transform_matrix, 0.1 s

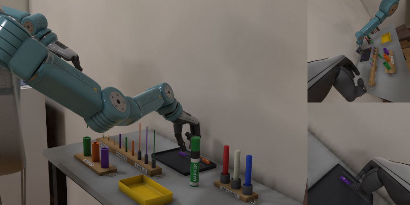R 669 -111 827, 9 0 -100, 100 -1 9, 4, tips 15 33 124, 15 61 126, 7 44 75. L 413 217 1009, 7 -8 -99, -67 74 -10, 5, tips 18 -32 106, 18 -61 108, 6 -44 75. Base. Camera -284 -1341 1384, 54 80 -26, 83 -55 1
right matrix: 0.012 0.996 0.088 0.669 1.000 -0.012 0.001 -0.111 0.002 0.088 -0.996 0.827; gripper: 0.004; thumb: 0.015 0.033 0.124; index: 0.015 0.061 0.126; middle: 0.007 0.044 0.075
left matrix: -0.740 -0.669 0.069 0.413 -0.672 0.736 -0.078 0.217 0.001 -0.105 -0.995 1.009; gripper: 0.005; thumb: 0.018 -0.032 0.106; index: 0.018 -0.061 0.108; middle: 0.006 -0.044 0.075
base: 0.000 0.000 0.000

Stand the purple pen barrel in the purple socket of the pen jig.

right matrix: 0.012 0.996 0.088 0.667 1.000 -0.012 0.001 -0.103 0.002 0.088 -0.996 0.818; gripper: 0.005; index: 0.015 0.060 0.126; middle: 0.007 0.044 0.074
left gripper: 0.006; thumb: 0.018 -0.032 0.107; middle: 0.006 -0.044 0.074
